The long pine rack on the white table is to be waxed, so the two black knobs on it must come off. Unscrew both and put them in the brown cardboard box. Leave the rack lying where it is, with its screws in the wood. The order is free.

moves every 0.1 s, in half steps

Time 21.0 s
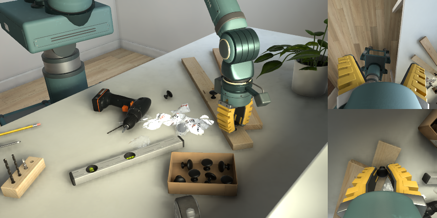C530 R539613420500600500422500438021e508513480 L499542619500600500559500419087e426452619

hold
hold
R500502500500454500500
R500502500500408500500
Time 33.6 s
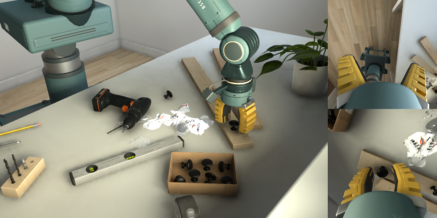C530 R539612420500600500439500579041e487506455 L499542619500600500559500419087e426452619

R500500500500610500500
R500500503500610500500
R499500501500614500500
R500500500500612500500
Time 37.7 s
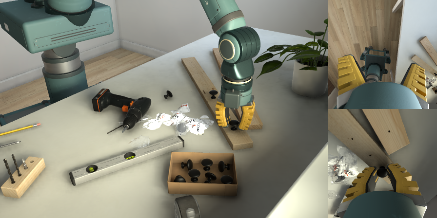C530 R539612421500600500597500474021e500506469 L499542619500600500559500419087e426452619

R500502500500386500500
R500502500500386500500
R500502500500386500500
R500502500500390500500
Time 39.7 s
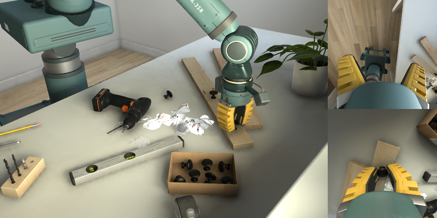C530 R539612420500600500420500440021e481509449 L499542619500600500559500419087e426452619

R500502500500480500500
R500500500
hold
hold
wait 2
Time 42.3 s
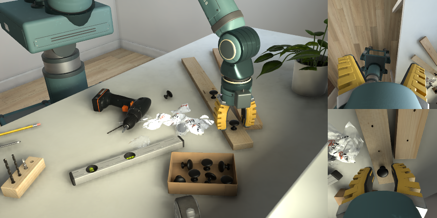C530 R539612420500600500599500514040e499505467 L499542619500600500559500419087e426452619

R500502500500612500500
R501500501500612500500
R500500500500612500500
R500500500500612500500e513508515
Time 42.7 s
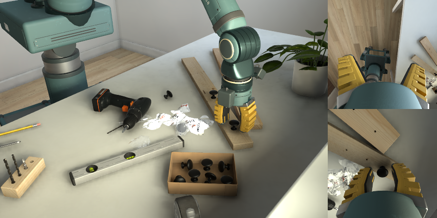C530 R539612421500600500570500428040e503507472 L499542619500600500559500419087e426452619

R500500500500612500500
R500500500500612500500
R500500500500614500500
R500500500500610500500
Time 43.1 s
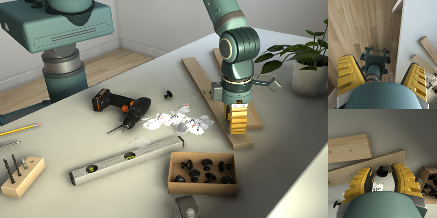C530 R539612421500600500504500400040e505509476 L499542619500600500559500419087e426452619

R500500500500612500500
R500502500500608500477
R500502500500580500500
R501500501500546500500
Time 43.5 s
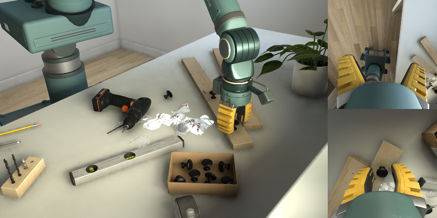C530 R539612420500600500428500431038e508512480 L499542619500600500559500419087e426452619

R500500500500522500500
hold
R500500500500500500495
hold
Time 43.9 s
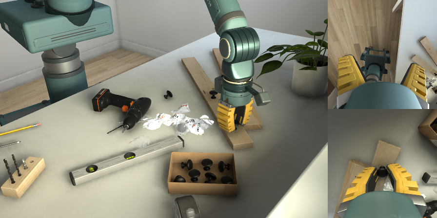C530 R539612421500600500422500438021e508512480 L499542619500600500559500419087e426452619

hold
hold
R500500500500454500500
R500500500500406500500
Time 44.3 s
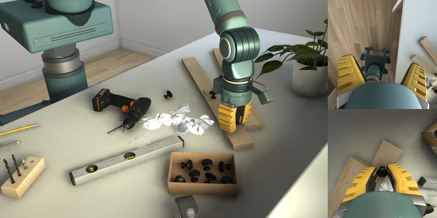C530 R539612421500600500438500422021e508512480 L499542619500600500559500419087e426452619

R499500499500388500500
R500500500500388500500
R500500500500388500500
R500500500500386500500
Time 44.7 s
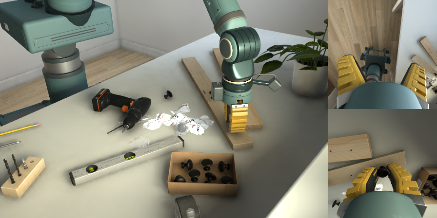C530 R539612421500600500516500401021e505509476 L499542619500600500559500419087e426452619

R500500500500388500500
R500500500500388500500
R500500500500388500500
R500500500500388500500
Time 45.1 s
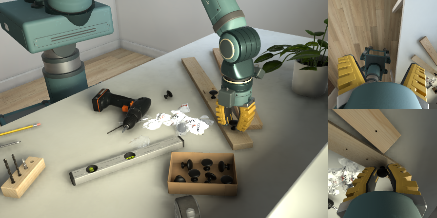C530 R539612421500600499585500447021e502507471 L499542619500600500559500419087e426452619

R500500500500388500500
R500500500501390501500
R500500500501388501500
R500500500500386500500
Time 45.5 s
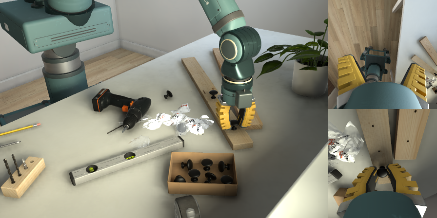C530 R539612421500600500599500516021e498505467 L499542619500600500559500419087e426452619

R500500500501388499500
R500500500501390499500
R500500500500388500500
R500500500500388500500
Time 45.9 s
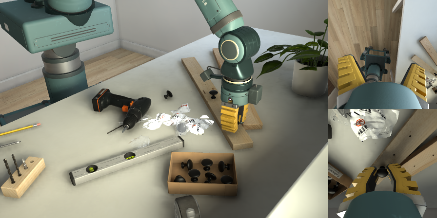C530 R539612421500600500555500584021e494505462 L499542619500600500559500419087e426452619

R500500500500386500500
R499500499500388500500
R500500500500388500500
R500500500500388500500
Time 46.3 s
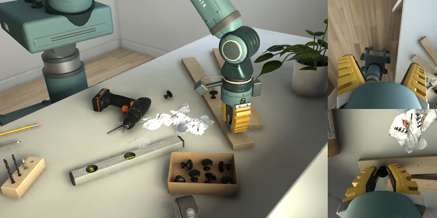C530 R539612421500600500464500593021e490505458 L499542619500600500559500419087e426452619

R500500500500390500500
R500500500500388500500e476508476
R500500500500388500500
R500500500500386500500
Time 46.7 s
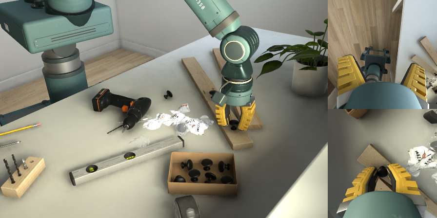C530 R539612420500600500411500546021e485507453 L499542619500600500559500419087e426452619

R500500500500388500500
R500500500500388500500
R500500500500386500500
R500500500500394500500
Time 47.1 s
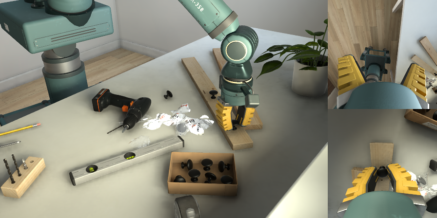C530 R539612420500600500406500465021e482508450 L499542619500600500559500419087e425452619

R500500500500420500500
R500500500501454499500
R500496500500478500500
R500492500
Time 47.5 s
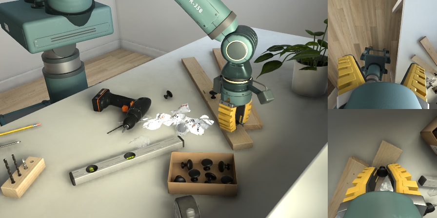C530 R539611420500600500429500430021e480509448 L499542619500600500559500419087e425452619

R500486500500500500500
R500484500
R500484500
R499486501
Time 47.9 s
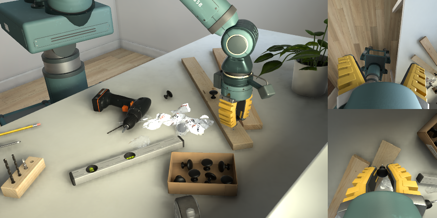C530 R539608421500600500429500430021e479507448 L499542619500600500559500419087e425452619

hold
R500496500
hold
hold
R500490500
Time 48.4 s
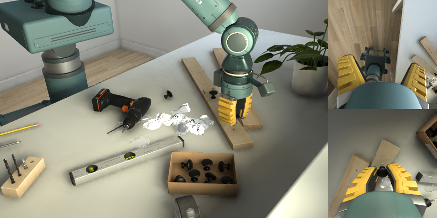C530 R539607421500600500429500430021e479506449 L499542619500600500559500419087e425452619

R497480497500504500500
R491470492500518500500
R484468485500536500500
R473474473500558500500
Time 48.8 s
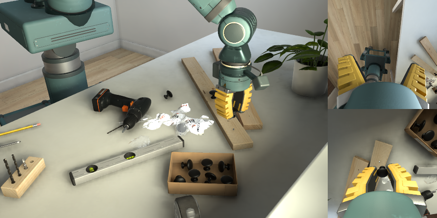C530 R537601418500600500417500445021e477501449 L499542619500600500559500419087e425452619

R463484463500578500500
R457490455500594500500
R456496454500602500500
R454500455500602500500
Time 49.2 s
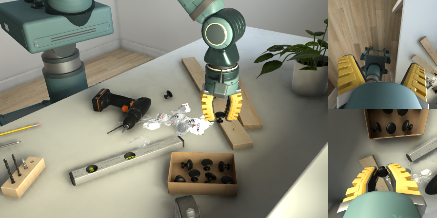C530 R527600409500600500401500512021e475498448 L499542619500600500559500419087e425452619

R453500454500606500500
R454500452500604500500
R454500452500606500500e487504490
R454500455500604500500
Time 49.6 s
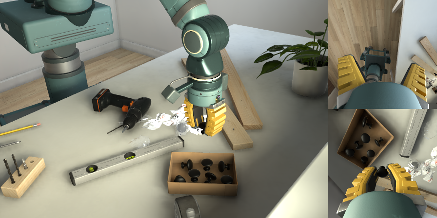C530 R519600400500600500431500573021e473497447 L499542619500600500559500419087e425452619

R453502454500602500500
R454506455500594500500
R459512459500582500500
R464518465500562500500
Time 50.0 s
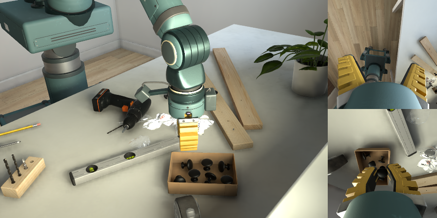C530 R508601389500600500501500600021e471500445 L499542619500600500559500419087e426452619

R473524473500538500500
R481524482500520500500
R489518489
hold
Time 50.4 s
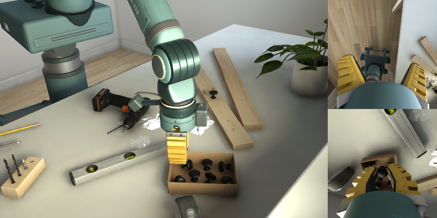C530 R504606386500600500513500599021e470505443 L499542619500600500559500419087e426452619

hold
hold
hold
R500506500
R499514499
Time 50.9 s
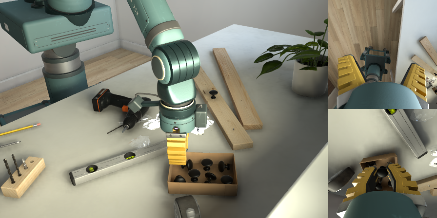C530 R504606386500600500513500599021e470505443 L499542619500600500559500419087e426452619

R499524499
R500528500
R500526500
R500516500500500500515
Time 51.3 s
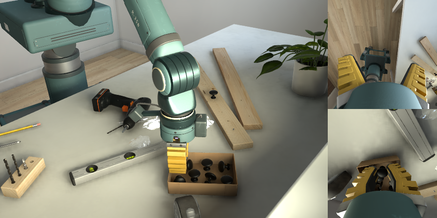C530 R504612386500600500513500599021e470510442 L499542619500600500559500419087e426452619

hold
R500502500
hold
hold
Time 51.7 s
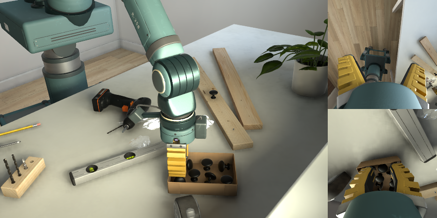C530 R504612386500600500513500599036e470511442 L499542619500600500559500419087e426452619

hold
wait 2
R500494500
R501484501500502500500
R501472504500506500500
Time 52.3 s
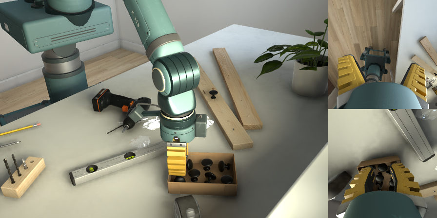C530 R504612386500600500513500599036e470509442 L499542619500600500559500419087e426452619

R503462508500512500500
R507462521500528500500
R513468535500546500506
R519478549500568500500
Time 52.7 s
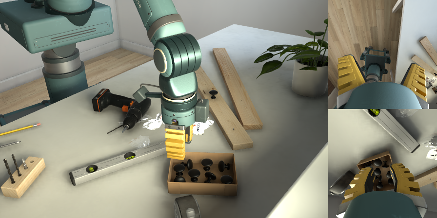C530 R506603390500600500534500594036e472500446 L499542619500600500559500419087e426452619

R523488562500586500500
R526494571501596501500
R526496571501598501500
R526496573500600500500
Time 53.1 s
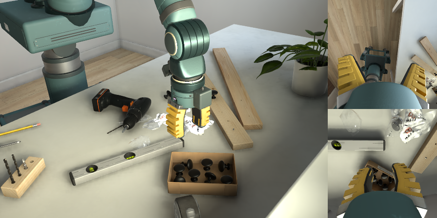C530 R511601405500600500586500552043e481492455 L499542619500600500559500419087e426452619

R525496572500600500500
R527496572500600500500
R526496571501598501500
R526496573501602501500
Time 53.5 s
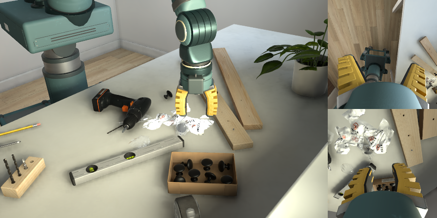C530 R516601420500600500598500481043e490486466 L499542619500600500559500419087e426452619

R526496573500602500500
R526496571500598500500
R526496571500598500500
R526498573500600500500
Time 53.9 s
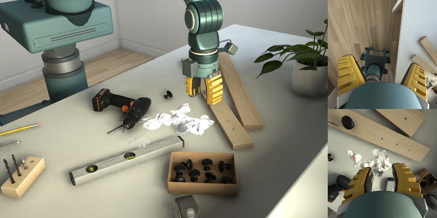C530 R522600436500600500558500419043e498483480 L499542619500600500559500419087e426452619

R526498573500598500500e529492562
R526496571501598501500
R525498569501598501500
R523502568500594500500
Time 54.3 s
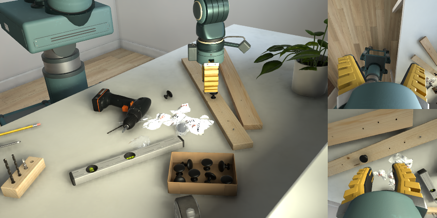C530 R527599449500600500497500400043e504481494 L499542619500600500559500419087e426452619

R523506562500584500500
R517512548500566500500
R513516532500546500500
R506516517500526500500
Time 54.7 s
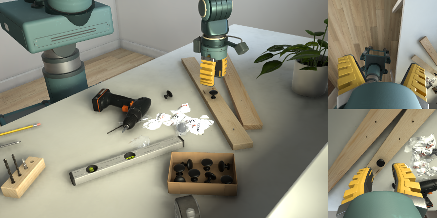C530 R531601462500600500441500419043e508484505 L499542619500600500559500419087e426452619

R503514506
hold
R500504500500500500500
hold
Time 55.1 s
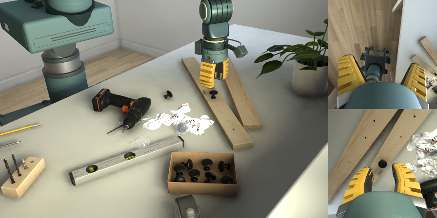C530 R532603463500600500437500422043e509485506 L499542619500600500559500419087e426452619

hold
hold
R500512500500500500496
R500526500
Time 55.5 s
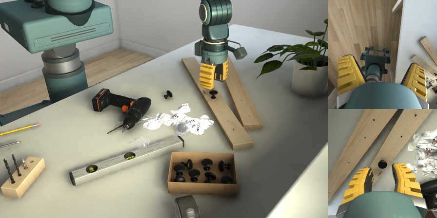C530 R532605463500600500437500422043e509486506 L499542619500600500559500419087e426452619

R499538499
R499544499
R501534499
R501522501
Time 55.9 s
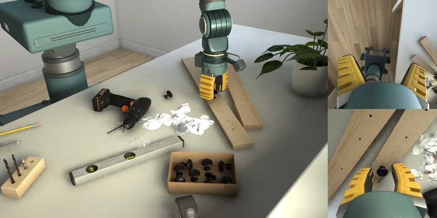C530 R532613463500600500437500422041e511492503 L499542619500600500559500419087e426452619

hold
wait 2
R500500500500500500460
hold
hold
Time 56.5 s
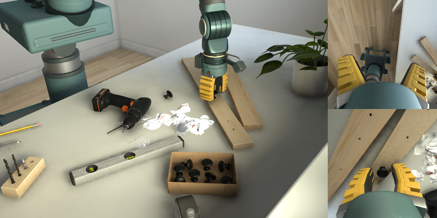C530 R532613463500600500437500422041e512493503 L499542619500600500559500419087e426452619

hold
hold
hold
hold
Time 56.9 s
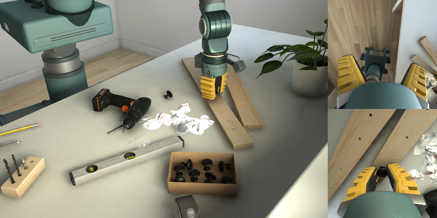C530 R532613463500600500437500422019e512493503 L499542619500600500559500419087e426452619

hold
R500502500500492500500
R500504500500476500500
R500504500500474500500
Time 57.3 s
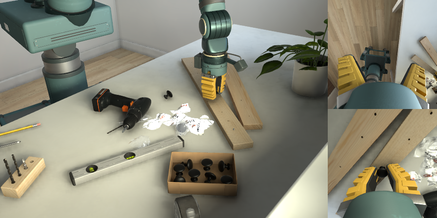C530 R532613463500600500443500418018e511492503 L499542619500600500559500419087e426452619

R500504500500484500500
hold
hold
R500504500500454500500
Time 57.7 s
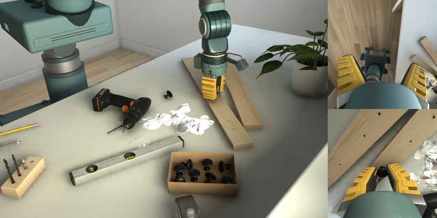C530 R532613463500600500448500414018e511492502 L499542619500600500559500419087e426452619

R500504500500408500500
R499504499501390501500
R500504500500386500500
R500504500500388500500
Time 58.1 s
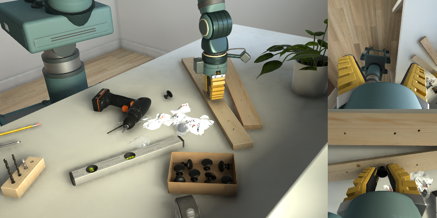C530 R532613463500600500529500404018e508490495 L499542619500600500559500419087e426452619

R500504500500388500500e481492459
R500504500500388500500
R500504500500388500500
R500504500500390500500
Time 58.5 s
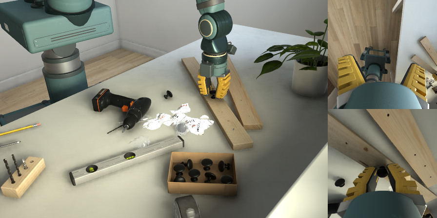C530 R532613463500600500590500456018e505488488 L499542619500600500559500419087e426452619

R500504500500388500500
R500504500500388500500
R500504500500388500500
R500504500500390500500
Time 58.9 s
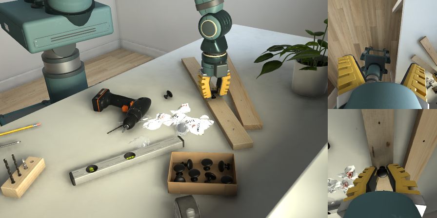C530 R532613463501600500594500535018e501488482 L499542619500600500559500419087e426452619

R500504500500388500500
R500504500500388500500
R500504500500390500500
R500504500499390501500
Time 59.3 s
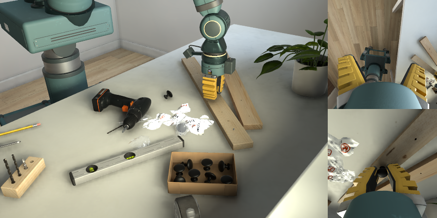C530 R532613463500600500539500592018e498488476 L499542619500600500559500419087e426452619

R500504500499388501500
R500504500500386500500
R499502499501390501500
R500502500500390500500e477510463
